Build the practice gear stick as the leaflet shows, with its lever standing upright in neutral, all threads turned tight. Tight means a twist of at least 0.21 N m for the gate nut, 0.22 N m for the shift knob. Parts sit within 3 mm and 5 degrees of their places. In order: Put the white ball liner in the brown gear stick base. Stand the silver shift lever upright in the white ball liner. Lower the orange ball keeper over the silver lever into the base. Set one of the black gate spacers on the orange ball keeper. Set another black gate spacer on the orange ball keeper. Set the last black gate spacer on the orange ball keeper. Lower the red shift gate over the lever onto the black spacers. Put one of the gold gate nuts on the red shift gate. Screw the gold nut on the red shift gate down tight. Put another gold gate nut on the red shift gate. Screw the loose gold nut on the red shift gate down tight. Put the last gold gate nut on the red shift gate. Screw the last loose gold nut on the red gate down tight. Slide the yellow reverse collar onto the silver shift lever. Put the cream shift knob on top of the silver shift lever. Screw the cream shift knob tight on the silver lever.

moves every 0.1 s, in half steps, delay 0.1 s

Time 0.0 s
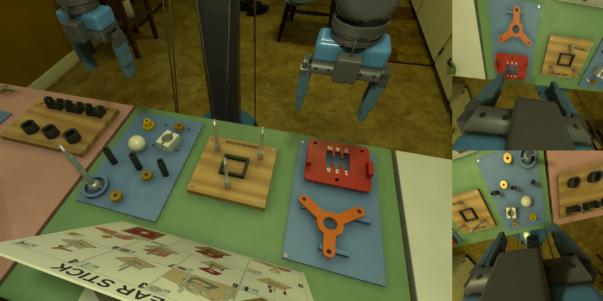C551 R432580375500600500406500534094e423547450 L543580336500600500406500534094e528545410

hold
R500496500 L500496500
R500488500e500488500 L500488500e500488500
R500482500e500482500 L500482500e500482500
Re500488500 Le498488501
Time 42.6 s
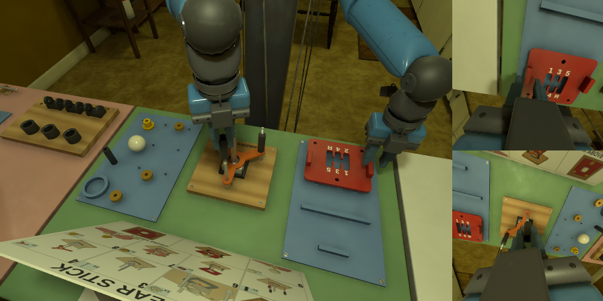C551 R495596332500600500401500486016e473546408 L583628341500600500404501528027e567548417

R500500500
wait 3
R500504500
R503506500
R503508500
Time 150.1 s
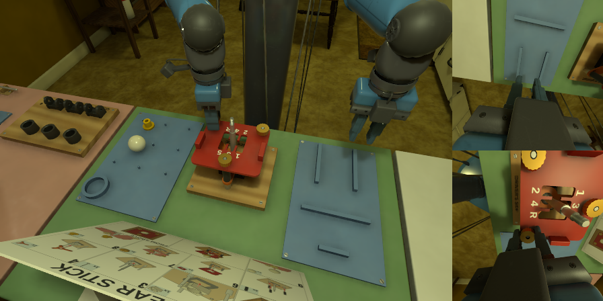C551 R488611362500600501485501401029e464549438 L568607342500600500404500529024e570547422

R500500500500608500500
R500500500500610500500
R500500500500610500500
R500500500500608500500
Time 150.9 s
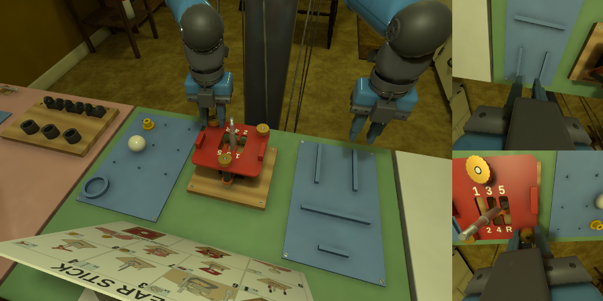C551 R488611362501600500403501525029e464549438 L568607342500600500404500529024e570547422

R500500500500608500500
R500500500500608500500
R500500500500610500500
R500500500500610500500
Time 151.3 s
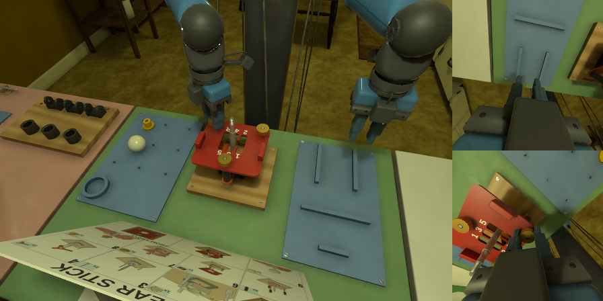C551 R488611362501600500453501588029e464549438 L568607342500600500404500529024e570547422

R498500501500610500500
R498500501500608500500
R498500501500608500510
R498500501500610500500
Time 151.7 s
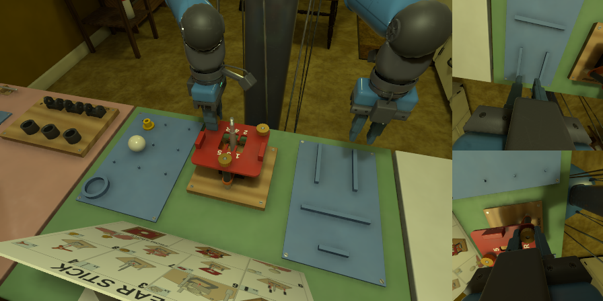C551 R488611362500600499534501594029e464549439 L568607342500600500404500529024e570547422

R498500501500594500500
R500500500500512500500
R500500500500428500500
R502500499500390500500
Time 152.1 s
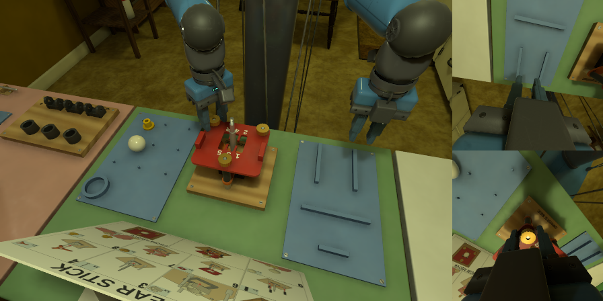C551 R488611362500600499576500565039e464549439 L568607342500600500404500529024e570547422

R502498499500382500500
R500498500500382500500
R500500500500382500500
R500500500500382500500
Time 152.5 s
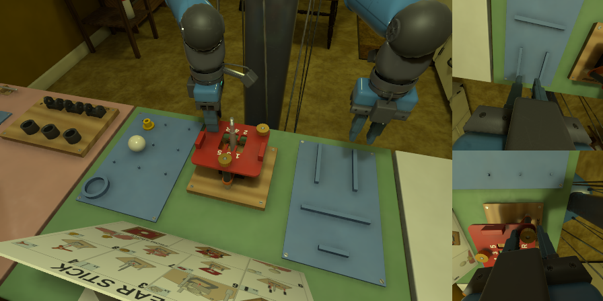C551 R488611362500600499500501600039e464549439 L568607342500600500404500529024e570547422

R500500500500384500500
R500500500500384500500
R500500500500382500500
R500498500501382502500
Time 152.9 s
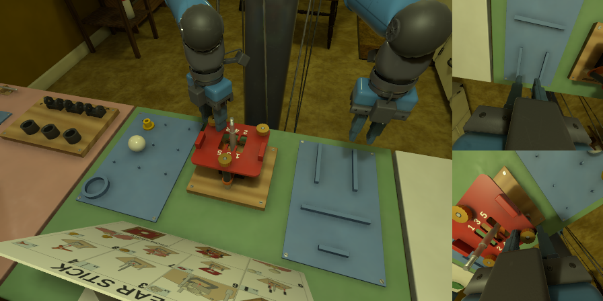C551 R488611362501600500422501563039e464549438 L568607342500600500404500529024e570547422

R500498500501382502500
R500500500500382500500
R498500501500384500500
R498500501500384500500
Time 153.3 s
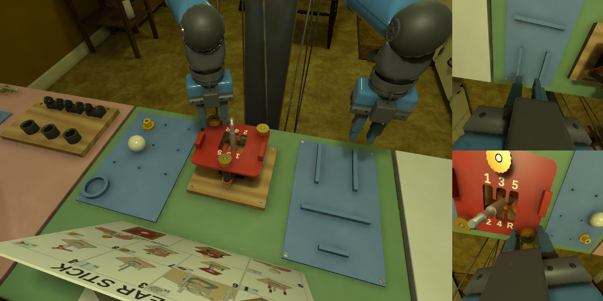C551 R488611362500600500403500477039e464549438 L568607342500600500404500529024e570547422

R500500500500382500500
R500500500500382500500
R500500500500382500500
R500500500500384500500
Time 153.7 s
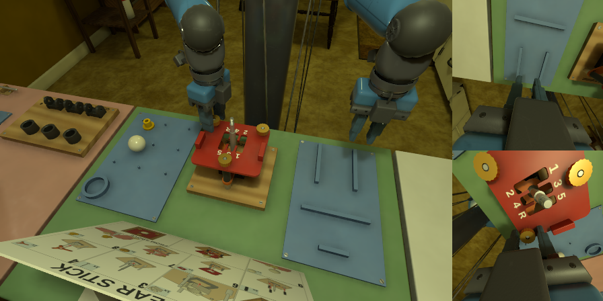C551 R488611362500600500457500410039e464549438 L568607342500600500404500529024e570547422

R500500500500384500500
R500498500500382500500
R500498500500382500500
R500500500500382500500
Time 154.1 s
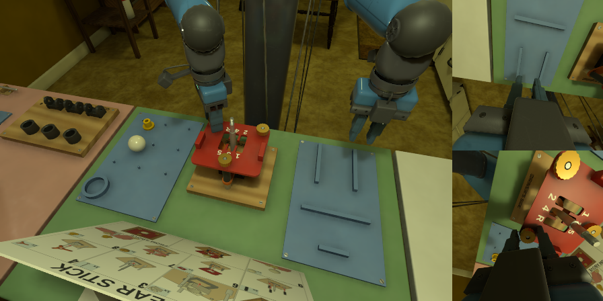C551 R488611362500600500543500410039e464549438 L568607342500600500404500529024e570547422

R501500502500382500481
R500500500500382500500
R500500500500392500500
R500500500499434498500
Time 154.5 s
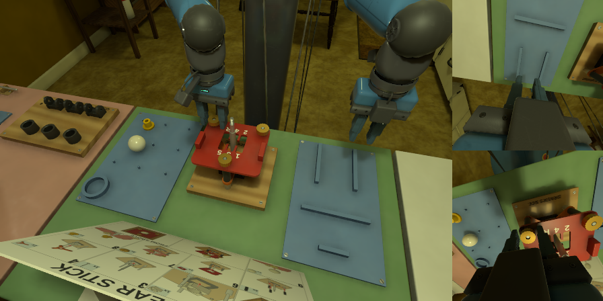C551 R488611362500600500598500478039e464549438 L568607342500600500404500529024e570547422

R500500500499476498500
hold
hold
hold
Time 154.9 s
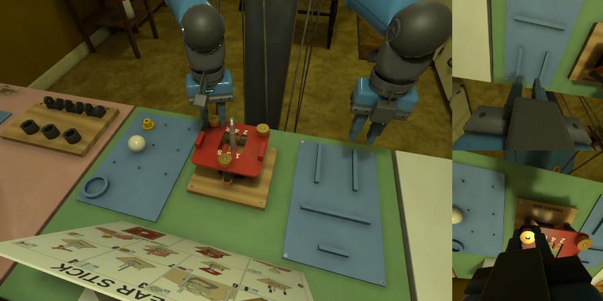C551 R488611362500600500600500508029e464549438 L568607342500600500404500529024e570547422

hold
R498500501500546500500
R498500501500592500500
R498500501500608500500
R498500501500610500500
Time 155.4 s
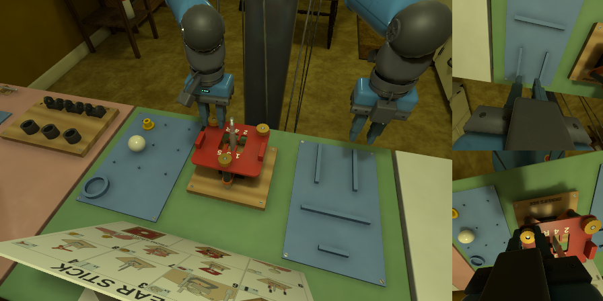C551 R488611362500600500593500464029e464549438 L568607342500600500404500529024e570547422

R500500500500610500500
R500500500500608500500
R500500500498608501500
R500500500498610501500
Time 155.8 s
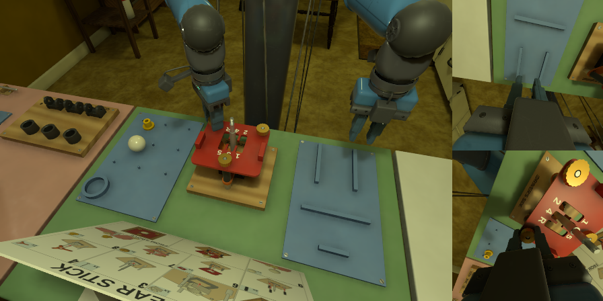C551 R488612362500600500536500407029e464549438 L568607342500600500404500529024e570547422

R500500500500610500500
R500500500500610500500
R500500500500610500500
R500500500500608500500
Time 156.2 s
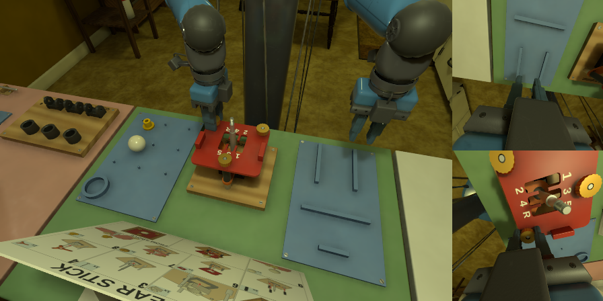C551 R488612362499600500455500411029e464549438 L568607342500600500404500529024e570547422

R500500500498608501500
R500500500498610501500
R500500500498610501500
R500500500498608501500
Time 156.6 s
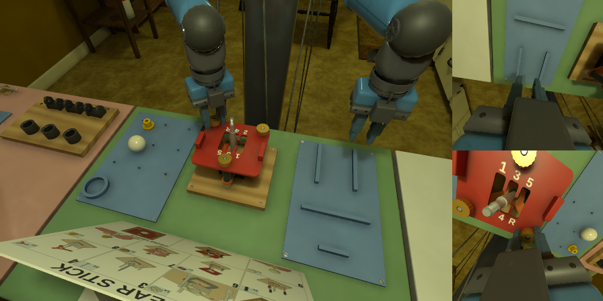C551 R488612362500600501404500474029e464549438 L568607342500600500404500529024e570547422

R500500500498608501500
R500500500500610500500
R500500500500610500500
R500500500500610500500
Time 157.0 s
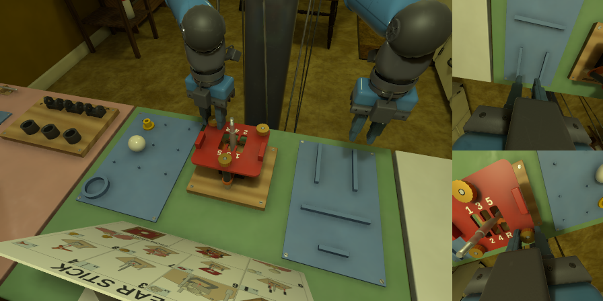C551 R488612362500600500416500554029e464549438 L568607342500600500404500529024e570547422

R500500500500608500500
R500500500498608501500
R498500501498610501500
R498500501500610500500
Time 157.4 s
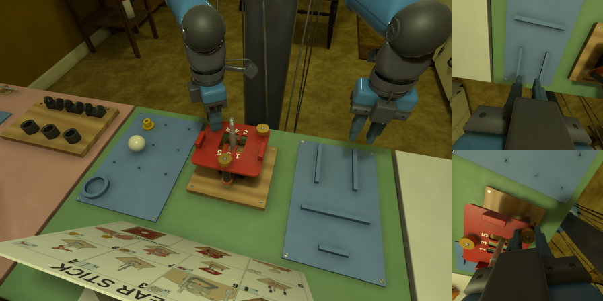C551 R488612362500600500483500599029e464549438 L568607342500600500404500529024e570547422

R498500501499608498500
R498500501497608500510
R498500501498610501500
R498500501500594500500
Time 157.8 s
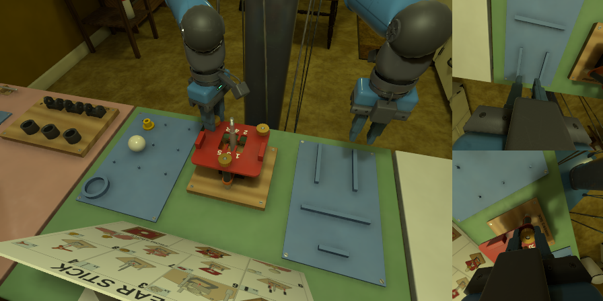C551 R488612362500600500561500579029e464549438 L568607342500600500404500529024e570547422

R498500501500514500500
R500498500500428500500
R502498499500390500500
R502500499500382500500
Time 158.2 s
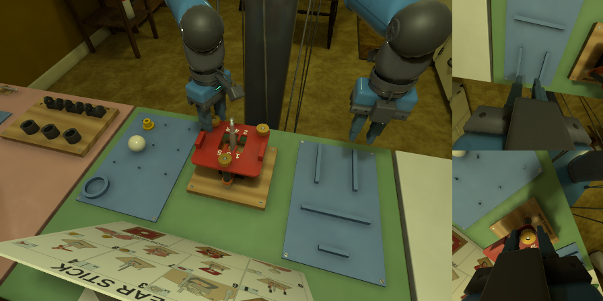C551 R488612362500600500554500584039e464549438 L568607342500600500404500529024e570547422

R500500500500382500500
R500500500500382500500
R500500500500382500500
R500498500500382500500
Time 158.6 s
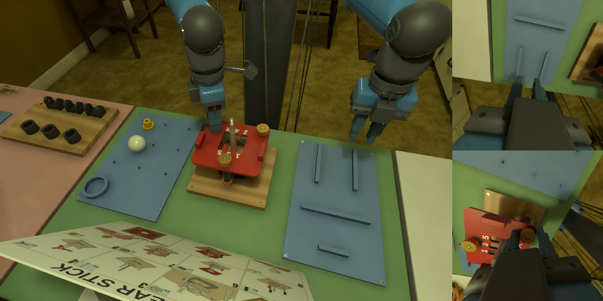C551 R488612362500600500467500594039e464549438 L568607342500600500404500529024e570547422

R500498500500384500500
R500500500501384502500
R500500500501382502500
R500500500500382500500
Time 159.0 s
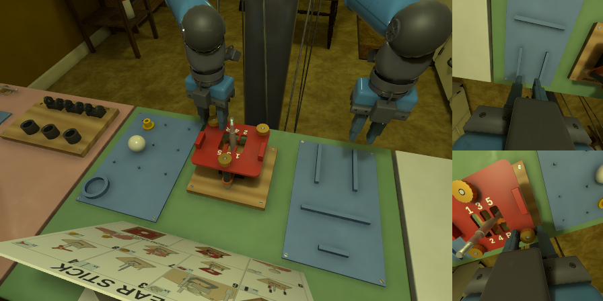C551 R488612362499600500406499534039e464549438 L568607342500600500404500529024e570547422

R498500501500382500500
R498500501500382500500
R500500500500384500500
R500500500501384502500
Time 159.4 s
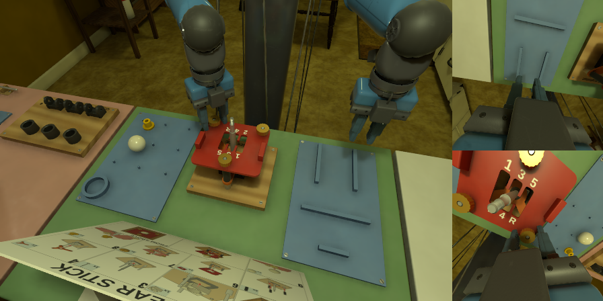C551 R488612362500600500415500447039e464549438 L568607342500600500404500529024e570547422

R500498500501382502500
R502498499500382500500
R500500500500382500500
R500500500500382500500
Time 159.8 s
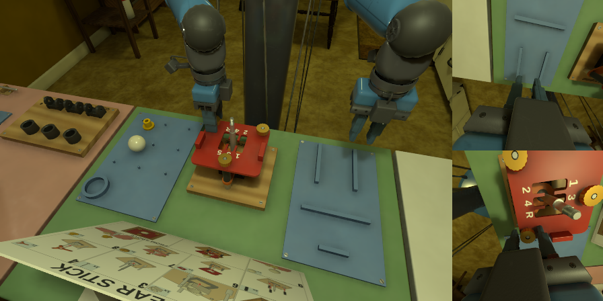C551 R488612362500600500488500401039e464549438 L568607342500600500404500529024e570547422

R500500500500384500500
R500500500500384500500
R500500500501382502500
R500500500501382502481
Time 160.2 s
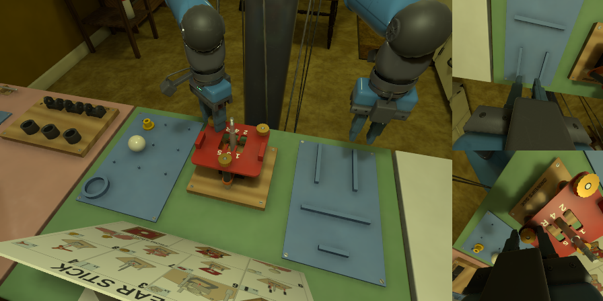C551 R488612362500600500570500429039e464549438 L568607342500600500404500529024e570547422

R500498500500382500500
R500498500500392500500
R500500500500434500500
R498500501500476500500
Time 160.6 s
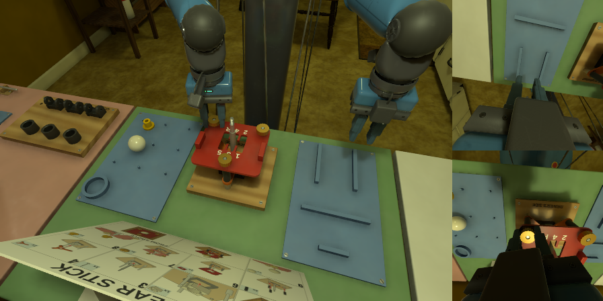C551 R488612362500600500600500502029e464549438 L568607342500600500404500529024e570547422

hold
hold
hold
hold
R498500501500550500500
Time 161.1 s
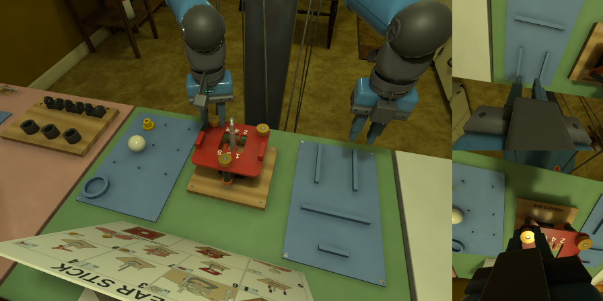C551 R488612362500600499600500507029e464549438 L568607342500600500404500529024e570547422

R498500501500600500500
R498500501500618500500
R498500501500618500500
R498500501500618500500
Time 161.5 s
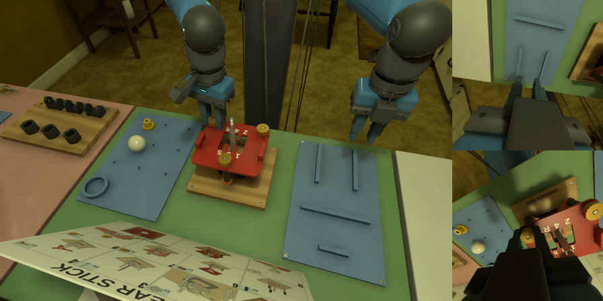C551 R488612362499600500581500441029e464549438 L568607342500600500404500529024e570547422

R500500500500618500500
R500500500500618500500
R500500500500618500500
R500500500500618500500
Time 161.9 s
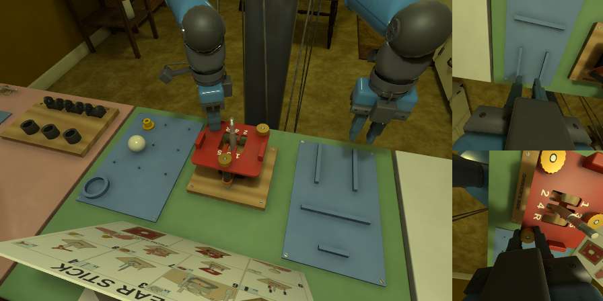C551 R488612362500600500504500400029e464549438 L568607342500600500404500529024e570547422

R500500500500618500500
R500500500500618500500
R500500500500616500500
R500500500500616500500
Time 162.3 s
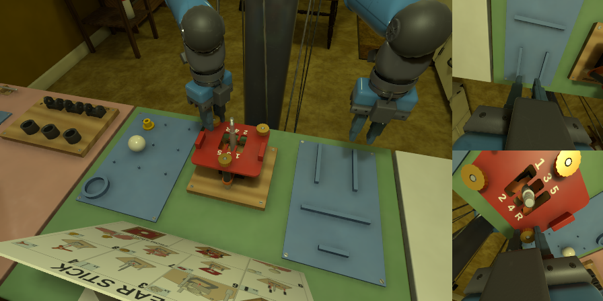C551 R488612362500600501424500435029e464549438 L568607342500600500404500529024e570547422

R500500500500618500500
R500500500500618500500
R500500500500618500500
R500500500500618500500
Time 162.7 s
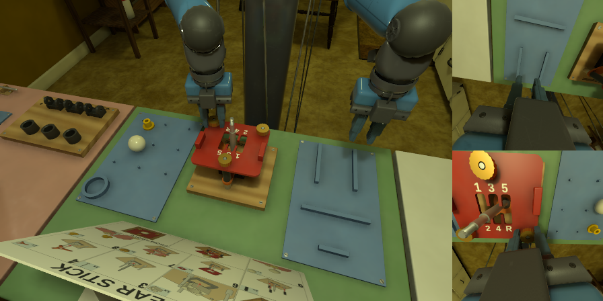C551 R488612362501600500402501518029e464549438 L568607342500600500404500529024e570547422

R500500500500616500500
R500500500500618500500
R500500500500618500500
R500500500500618500500
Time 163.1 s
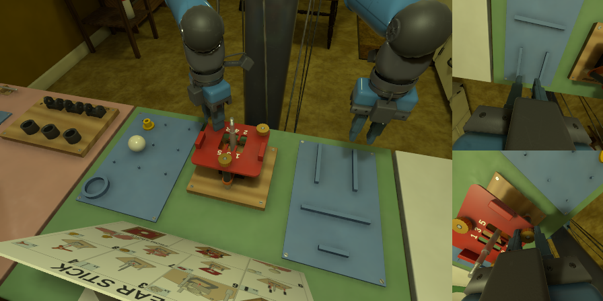C551 R488612362501600500453500588029e464549438 L568607342500600500404500529024e570547422

R500500500500618500500
R498500501500618500500
R498500501500616500510
R498500501500616500500
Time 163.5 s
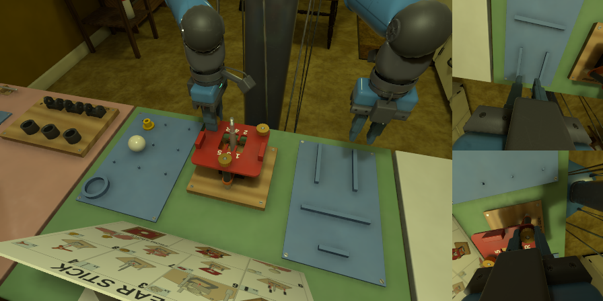C551 R488612362500600499540500592029e464549438 L568607342500600500404500529024e570547422

R498500501500602500500
R498500501500520500500
R500500500500432500500
R502500499500392500500
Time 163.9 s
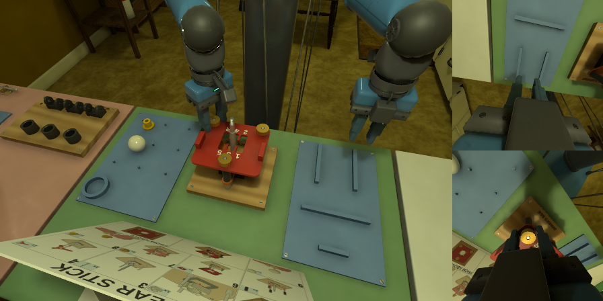C551 R488612362500600499571500570039e464549439 L568607342500600500404500529024e570547422

R502500499500386500500
R500500500500386500500
R500500500502386499500
R500500500502386499500
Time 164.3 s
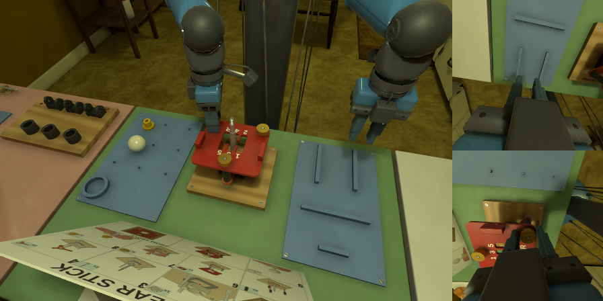C551 R488612362500600500492500600038e464549438 L568607342500600500404500529024e570547422

R500500500500386500500
R500500500500386500500
R501500502500386500500
R501500502500386500500
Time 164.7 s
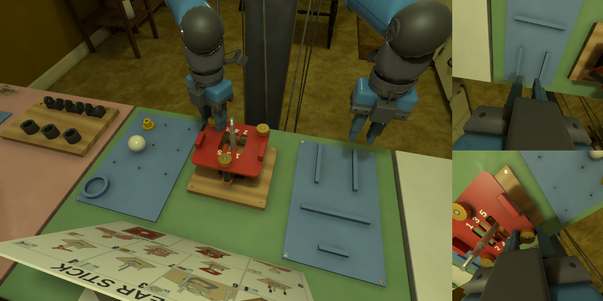C551 R488612362500600500419500558039e464549438 L568607342500600500404500529024e570547422

R500500500502386499500
R500500500502386499500
R500500500500386500500
R500500500500386500500
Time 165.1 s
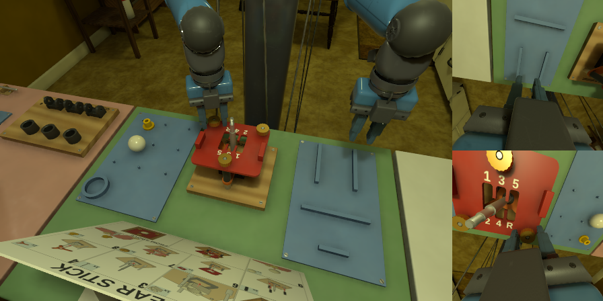C551 R488612362500600501403501476039e464549438 L568607342500600500404500529024e570547422

R500500500500386500500
R500500500500386500500
R500500500500386500500
R500500500500386500500
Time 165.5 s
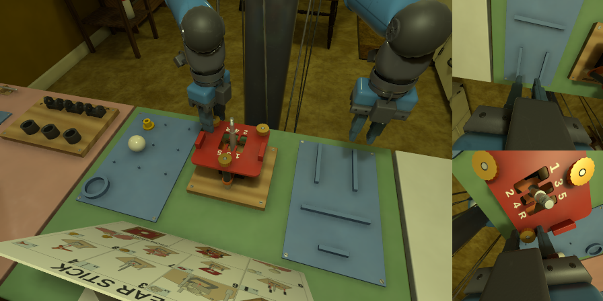C551 R488612362500600501456500410039e464549438 L568607342500600500404500529024e570547422

R500500500500386500500
R502500499500386500500
R502500499500386500500
R500500500500386500500
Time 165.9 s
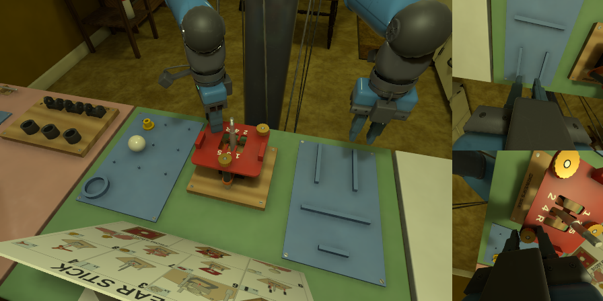C551 R488612362500600500540500409039e464549438 L568607342500600500404500529024e570547422

R498500501500386500481
R501500502500386500500
R501500502500394500500
R500500500500434500500
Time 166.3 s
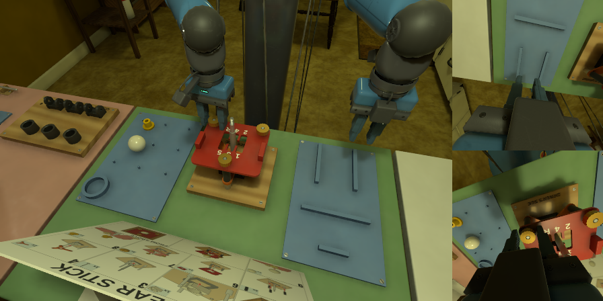C551 R488612362500600500596500471032e464549438 L568607342500600500404500529024e570547422

hold
R500500500500496500500
hold
hold
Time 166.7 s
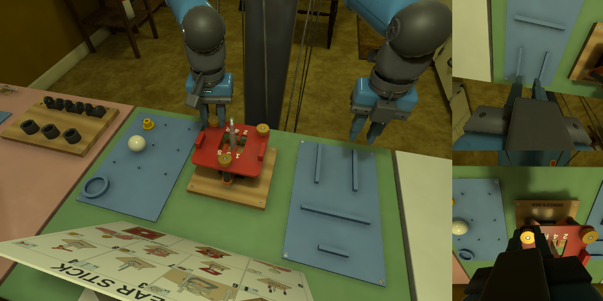C551 R488612362500600500600500491029e464549438 L568607342500600500404500529024e570547422

hold
R500500500500550500500
R500500500500600500500
R500500500500616500500
R500500500500616500500
